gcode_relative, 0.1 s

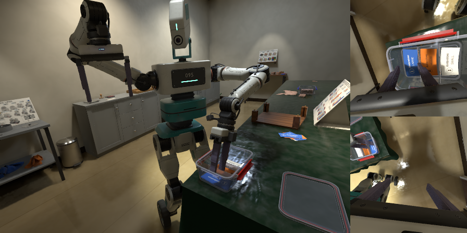R 347 -413 378, 0 0 -100, 0 -100 0, 128. L 502 -69 56, 13 -30 -94, -38 86 -33, 62. Base. Camera 970 -407 464, -89 33 -30, 37 93 -8

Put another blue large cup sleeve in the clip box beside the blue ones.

T2 G91 G1 X-1.4 Y3.3 Z11.0
